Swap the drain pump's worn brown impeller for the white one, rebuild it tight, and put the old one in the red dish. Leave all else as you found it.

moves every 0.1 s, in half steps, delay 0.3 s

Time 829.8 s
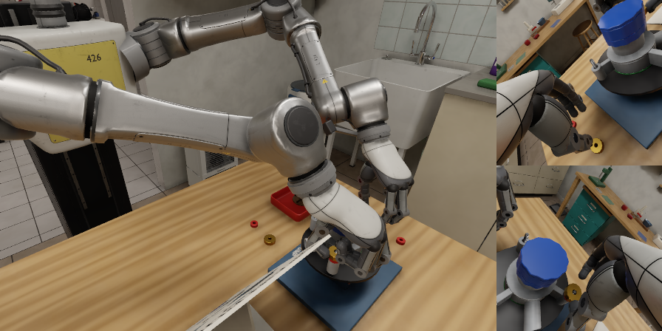C532 R540597324500600500588500452025t514519623i518573624m507547580r489544571e430529327 L569606365500600500458500591038t514476635i526423635m507422635r489456572e524521462

R464496477t500499500
R471498459
R472500453i499494499
R501498455i500490498
R540496465i500492498e540526536
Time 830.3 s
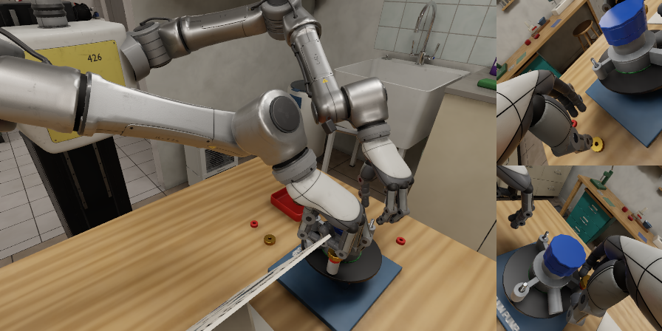C532 R535597330501600499588499453018t516530622i519579625m507547580r489544571e426525323 L570606365500600500458500591038t514476635i526423635m507422635r489456572e524520462

R547498498i500499500e549522547
R533500530i500501500
R521498540
R518498543t501506499i500501500
R488498541t502510498
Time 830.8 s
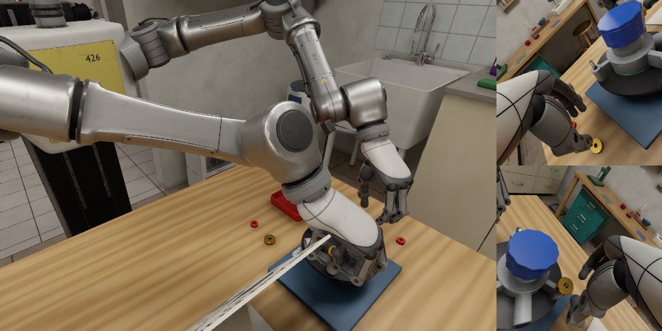C532 R539597321500600500588500452016t516528622i518572623m507547580r489544571e428528325 L569606365500600500458500591038t514476635i526423635m507422635r489456572e524520462

R454498534t502511498
R448498507t501504500e471482469
R464496477t500499500e479492480
R471498459t499498501
R469500451
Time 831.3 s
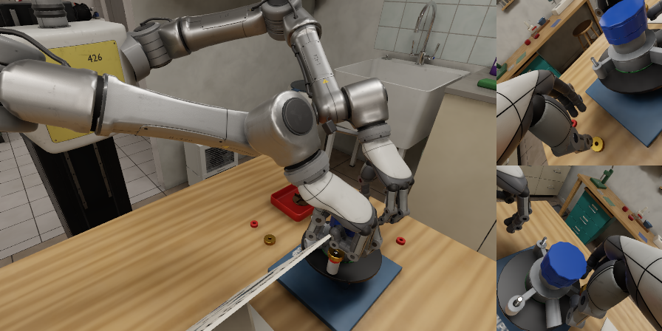C532 R538597331500600499588500452016t516529621i518573623m507547580r489544571e428527326 L570606365500600500458500591038t514476635i526423635m507422635r489456572e524521462

R486500464i499489498
R515498483i500491498
R522498495i500498500
Ri500501500
hold
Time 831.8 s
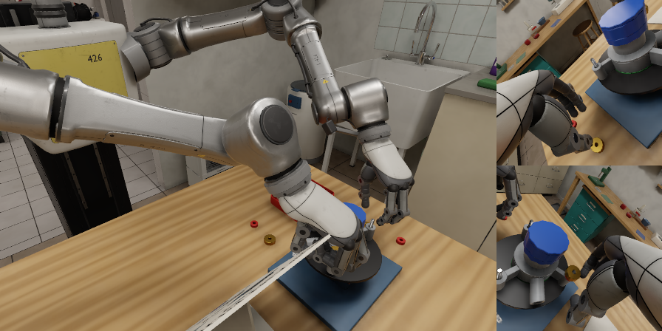C532 R532597323500600500588500452017t516528622i517574624m507547580r489544571e423525320 L569606365500600500458500591038t514476635i526423635m507422635r489456572e524520462

hold
Ri500501500
hold
R505498495
R517498484
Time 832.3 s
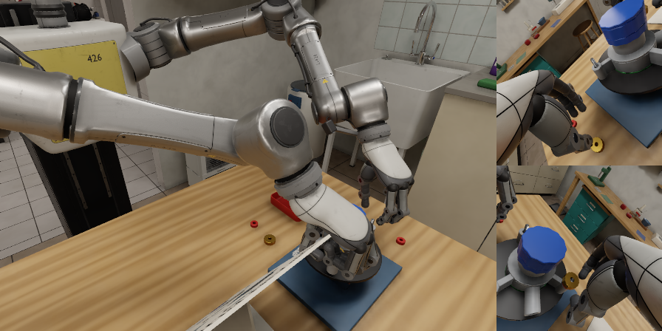C532 R535597323500600500588500452016t516528622i518573623m507547580r489544571e425527322 L570606365500600500458500591038t514476635i526423635m507422635r489456572e524520462

R523498491
R520498518
R518496537e525504531
R522496544
R514498538t502508498
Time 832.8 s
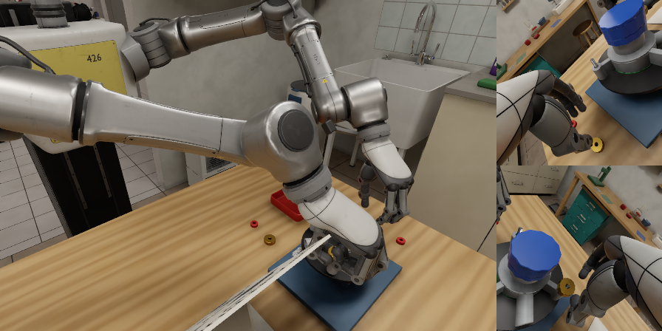C532 R539597321500600500588500452017t516528623i518574624m507547580r489544571e428528325 L570606365500600500458500591038t514476635i526423635m507422635r489456572e524521462

R489498525t502511498
R470498504t502510498
R468496484t501503499
R478496482t500499500
Rt500497501
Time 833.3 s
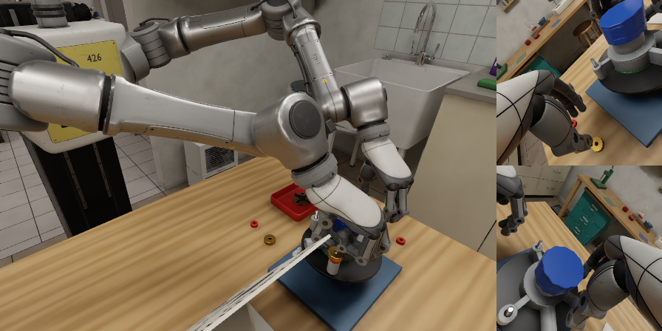C532 R541597329500600500588500452017t516527622i518574624m507547580r489544571e431528328 L570606365500600500458500591038t514476635i526423635m507422635r489456572e524521462

hold
hold
R496498499
Lt500501500i500498501m500501500
Lt498508501i498490502m499509496
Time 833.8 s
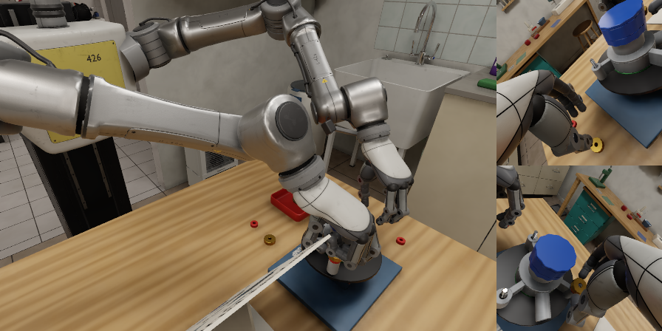C532 R538597326500600500588500452016t516528622i518574624m507547580r489544571e427527325 L570606365500600500458500591038t514476635i526423635m507422635r489456572e524521462

Lt497520501i496478502m498526475
Lt496527500i494475500m499527459
Lt496522498i494480497m501517458
Lt498515497i495487496m501506475
Lm501503489
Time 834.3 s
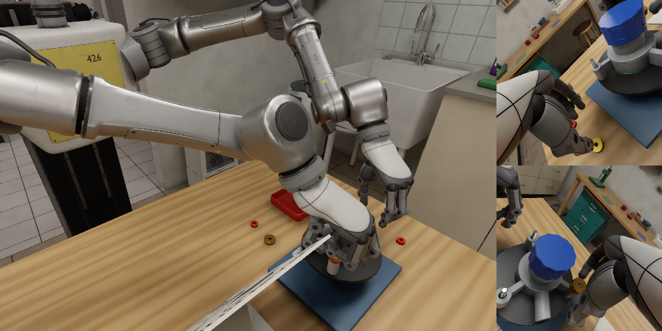C532 R537597326500600500588500452016t516528622i518574624m507547580r489544571e427527325 L570606365500600500458500591045t513485636i524411638m505435627r489456572e524520462

Lm500501493
hold
R496486501 L507504496t501494501i499500500m500499497
R496462501 L525514491500502500500t501491501i499504500
R496442501500498500500e500472508 L546526484500504500500t502489501i500507500
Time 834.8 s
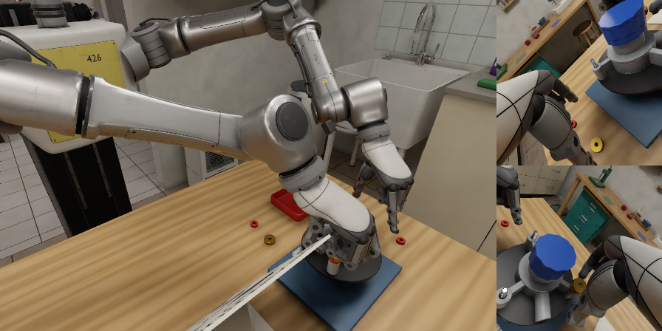C532 R537597326500600500588500452016t516528622i518574624m507547580r489544571e427527325 L570606365500600500458500591070t509509633i517393636m507454583r489456572e524521462

R492434500500496500500e497464507 L567536477500506500500t502489500i500509499
R472442502500496500500t499496500i499503500 L563540478500506500500t502490498i500509498
R444458504500494500500i499504500 L544538484500506498500t502491495i500509495
R411476507500492500500 L523526493t502491492i500509493
R387492508500492502500 Lt502491490i500509490
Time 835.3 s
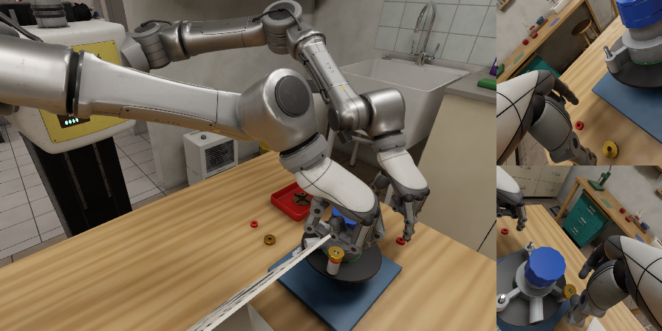C532 R537587326500600499588499453016t516528622i518574624m507547580r489544571e426520325 L579611362499600500461499592054t511497634i516401636m507453580r489456572e525531455

R375502506500492502500t500499500e410478442 Lt502490493i500510493
R371508501502490502500e404484445 Lt502491496i501510496
R372510495502490502500 Lt501493499i501510499
R374512484503490503500 Li501506499
R374512474503490503500 Lt500497500i500504500
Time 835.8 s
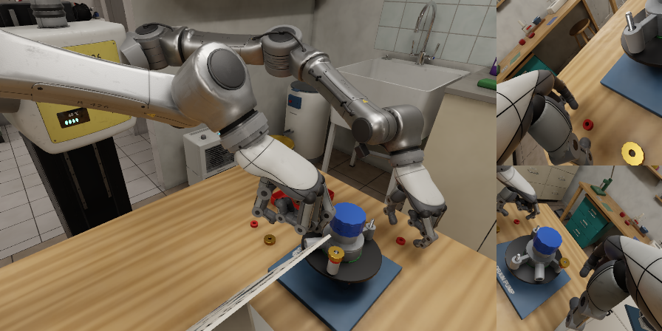C532 R515582328501600498591498459022t515524622i517578624m507547580r489544571e407511312 L586617360500600500463500593030t514481623i516417625m507453580r489456572e524541449

R376510465501490504500e386502465 L496498501t500497500
R379510460500490502500e384500476 Lt499503500i500503500
R381514460500488502500e382504482 Lt500496498i501508497m500500498r500500498
R401522466503490503500 Lt500499500i500501500m500499500r500501500
R433534475503494503500 Lt501497500i500498500m500500501r500500501
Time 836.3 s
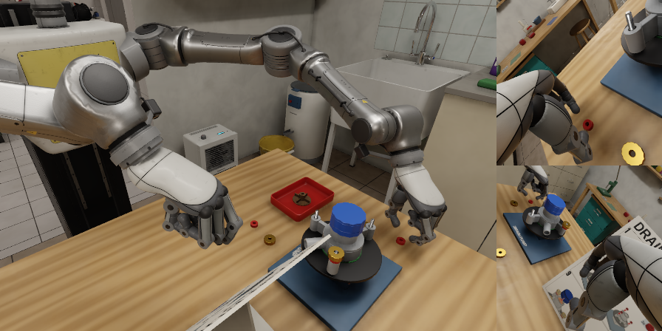C532 R483584323501600499594499467023t515524622i517578624m507547580r489544571e377511299 L586618360500600500463500593018t516474622i517427624m507453580r489456572e524542448

R467532489500496502500 Lm500500501r500500501
R487518497
R496504501
hold
hold
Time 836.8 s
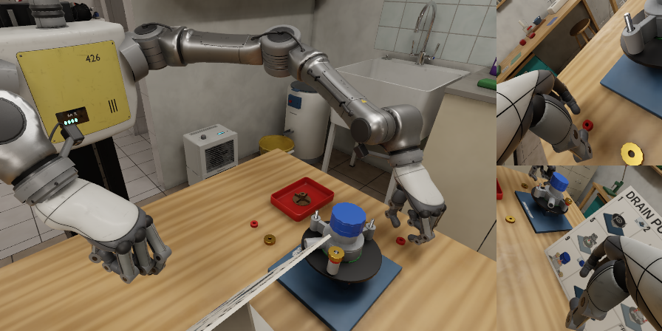C532 R462590315501600500597499474023t515524622i517578624m507547580r489544571e355514296 L586617360500600500463500593016t516472622i518428623m507453580r489457572e524542448

hold
hold
hold
hold
R501500504
hold
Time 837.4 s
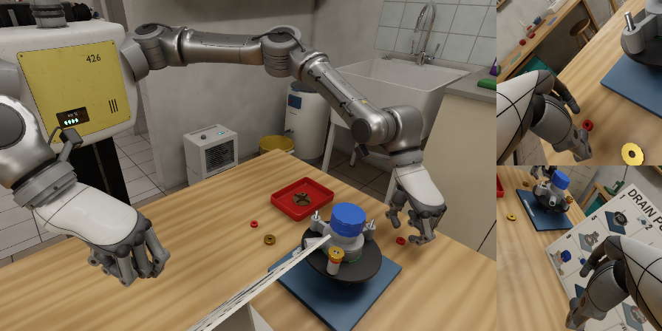C532 R461591315500600499597500474023t515524622i517578624m507547580r489544571e355514296 L586618359500600500463500593015t516472622i518427623m507453580r489457572e524542448

hold
R500498500
hold
L497500503t500499500i500501500
L497510503t500498500i500502500m500500499r500500499
L496524501t500499500i500501500m500500501r500500499
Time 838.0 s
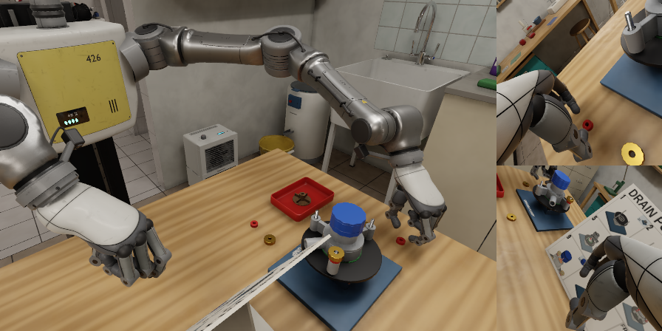C532 R462591315500600499597500474023t515524622i517578624m507547580r489544571e355514295 L586618360500600500463500593015t516472622i518427623m507453580r489457572e524542448

R498498502 L498528500m500500501r499500500
L498522502m500500501r500500501
L497512505
L497502503
hold
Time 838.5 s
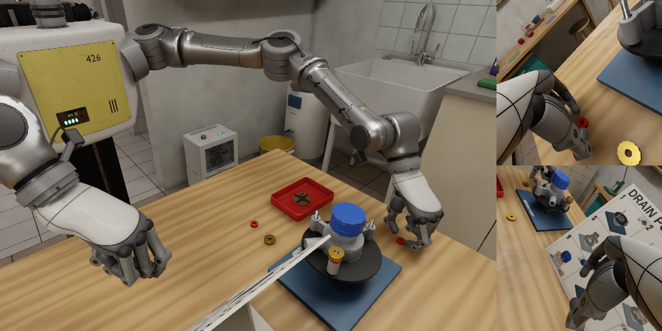C532 R462591315500600499597500474023t515524622i517578624m507547580r489544571e355514296 L586622359500600500463500593014t516471622i518428623m507453580r489457571e523545447

Lt500499500
Lt501495500i500504501
hold
Lt501495500
Lt501495500i501505500
